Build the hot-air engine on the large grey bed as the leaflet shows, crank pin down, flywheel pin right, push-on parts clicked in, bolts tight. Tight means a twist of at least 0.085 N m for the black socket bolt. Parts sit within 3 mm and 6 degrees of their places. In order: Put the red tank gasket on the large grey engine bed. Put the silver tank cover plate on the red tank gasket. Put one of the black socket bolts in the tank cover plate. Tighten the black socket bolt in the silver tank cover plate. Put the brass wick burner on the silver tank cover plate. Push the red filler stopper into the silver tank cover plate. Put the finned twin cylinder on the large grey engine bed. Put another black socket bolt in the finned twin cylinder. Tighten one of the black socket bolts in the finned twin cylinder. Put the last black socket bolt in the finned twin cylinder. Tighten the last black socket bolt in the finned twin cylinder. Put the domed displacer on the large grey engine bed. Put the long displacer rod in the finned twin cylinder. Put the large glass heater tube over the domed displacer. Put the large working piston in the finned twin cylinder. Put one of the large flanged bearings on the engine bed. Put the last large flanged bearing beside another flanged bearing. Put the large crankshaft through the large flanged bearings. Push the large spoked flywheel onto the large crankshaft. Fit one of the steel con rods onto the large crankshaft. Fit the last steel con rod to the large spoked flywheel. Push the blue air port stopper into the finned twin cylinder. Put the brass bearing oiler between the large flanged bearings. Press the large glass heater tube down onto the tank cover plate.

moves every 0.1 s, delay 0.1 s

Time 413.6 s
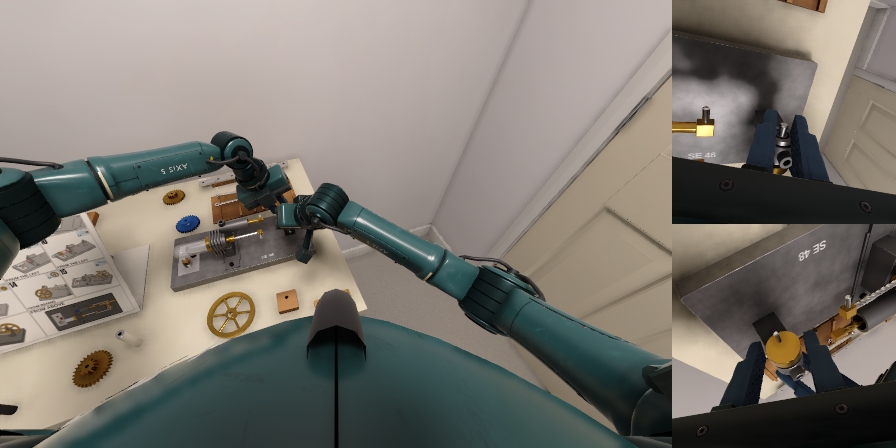C550 R476625350451577542413462469042e566595290 L473625361531594511589467530015e408556299 E500550

hold
hold
R505491495 L498494501
R512483490 L494487503
R517479488500499499500 L491478502
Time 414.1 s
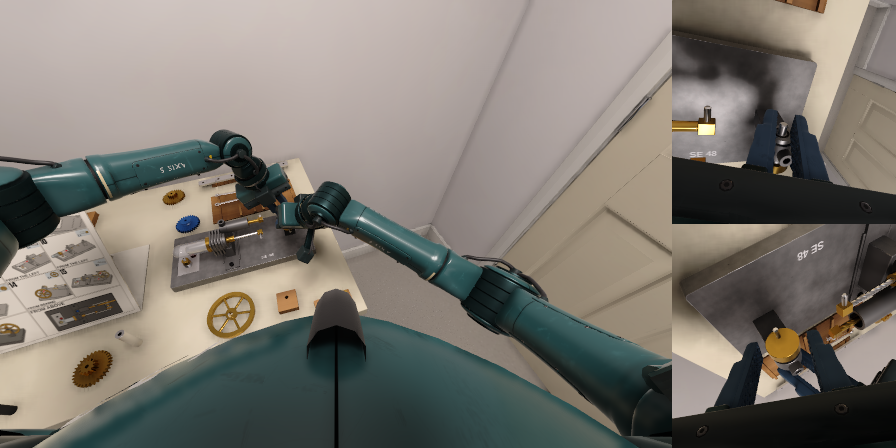C550 R477622348451576542413462469044e567594289 L472623361532594511589466530015e408556298 E500550

R522478488500498497500e521493504 L491473500
R533476489500496494500e529488506 L494468500
R544477488500493490500 L497469500500500500540
R551476488501491488500 L499475500500500500540
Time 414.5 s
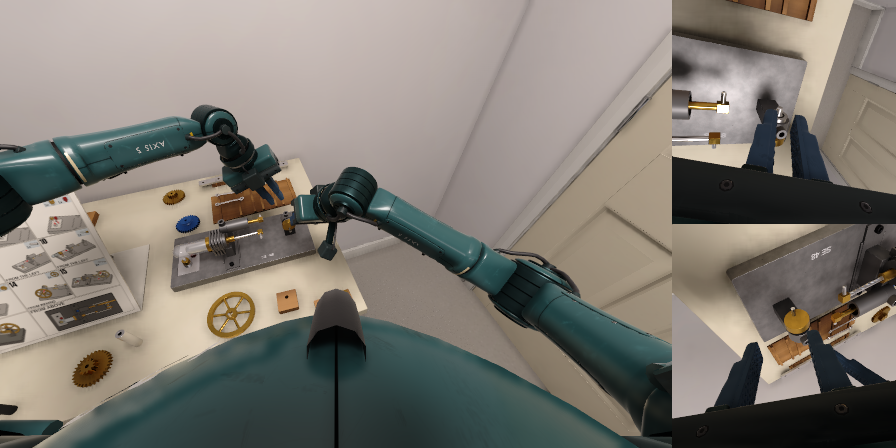C550 R490612343455579541412468465044e577592291 L469610361532594511589466530015e404550297 E500550

R554474488501490487500 L499482500500500500540
R555473488500489486500 L500491500500500500540
R556473487499489486500 L501497500500500500540
R556474487499489487500 L501500500500500500540
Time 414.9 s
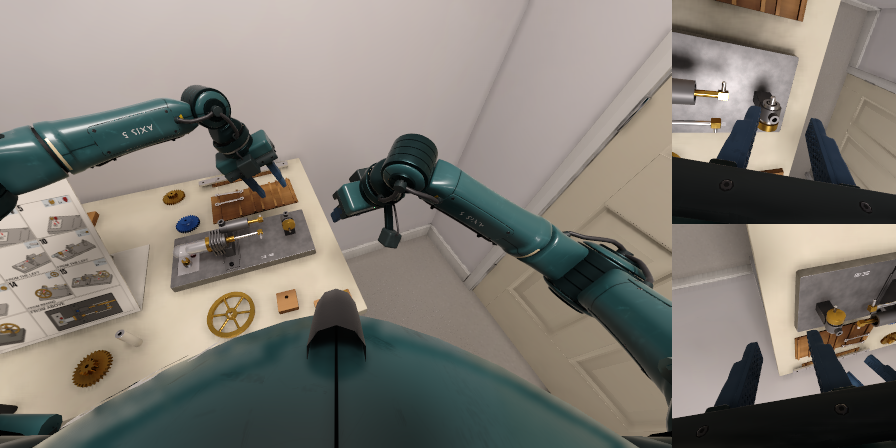C550 R513601338465587536414486451044e594582292 L469604361532594512589466530049e403547297 E500550

R556474487498489487500 L500500500500500500540
R556473487498489487500 L500500500500500500540
R556472487498488488500 L500501500500500500539
R556472487497488488500
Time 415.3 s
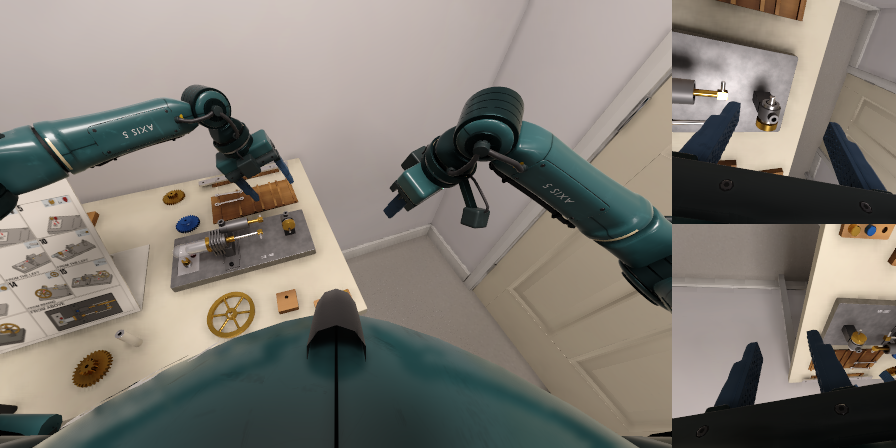C550 R538589332477593530422501437044e610571288 L469604361532594512589466530085e403547297 E500550

R556472487497488488500e532465481 L500500500
R556472488497488488500e531464477 Le500496501
R556473487497488488500e528464473
R553474487496489489500e523470473
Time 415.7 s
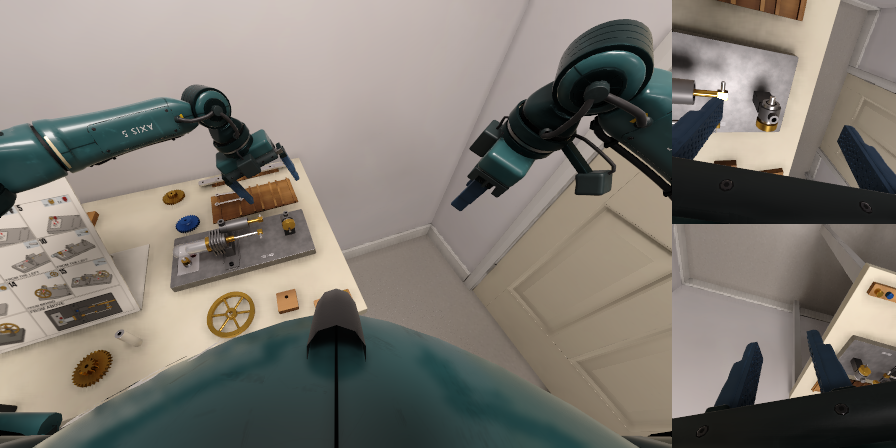C550 R562576326489597523436511424044e625556279 L469604361532594512589466530110e403546297 E500550

R547477489496490491500e517476476
R536482492497492493500e512481481
R525487494498495495500e507487487
R513493497e502495495
